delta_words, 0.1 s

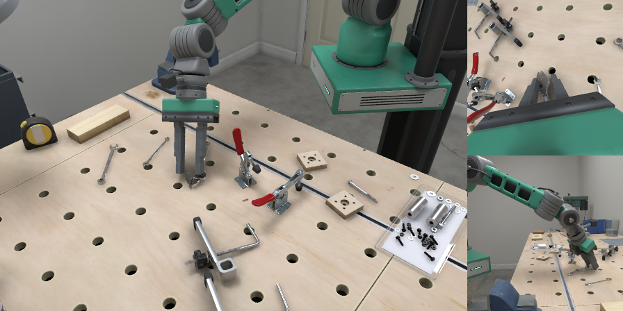R -99 542 658, -4 82 -57, -97 12 23, 31. Camera 566, -1 61 79, 100 1 0

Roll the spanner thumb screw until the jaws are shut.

R down 2 near 1 tipaway 0
